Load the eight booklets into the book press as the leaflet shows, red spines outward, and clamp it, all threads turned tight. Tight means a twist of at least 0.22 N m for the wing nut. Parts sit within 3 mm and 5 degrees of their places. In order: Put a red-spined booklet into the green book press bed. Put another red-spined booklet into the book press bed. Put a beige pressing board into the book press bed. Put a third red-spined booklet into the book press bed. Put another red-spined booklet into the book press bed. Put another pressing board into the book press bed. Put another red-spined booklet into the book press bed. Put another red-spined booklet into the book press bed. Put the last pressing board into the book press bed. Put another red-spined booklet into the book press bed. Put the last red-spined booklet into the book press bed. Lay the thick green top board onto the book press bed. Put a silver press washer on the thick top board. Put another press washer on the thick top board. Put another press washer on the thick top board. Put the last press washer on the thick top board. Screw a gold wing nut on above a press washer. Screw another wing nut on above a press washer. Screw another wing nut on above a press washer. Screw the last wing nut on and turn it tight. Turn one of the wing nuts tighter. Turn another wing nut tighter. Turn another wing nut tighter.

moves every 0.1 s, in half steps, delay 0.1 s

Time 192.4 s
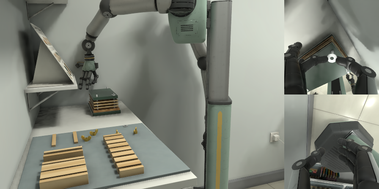C512 R609683633500600500556500417032t500475645i523523646m500524647r477523646e602538652 L422562618500600500538500592016t500518629i523422645m500485631r477422645e465460564

L494518505
L496516502
L500514497
L501512498
L501512498
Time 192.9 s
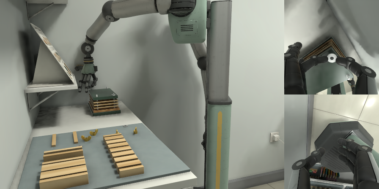C512 R609683633500600500556500417032t500475645i523523646m500524647r477523646e602538652 L421567619500600500538500592016t500518629i523422645m500485631r477422645e467465568

L504510498
L504508498
Lt500496498m500509495
hold
hold
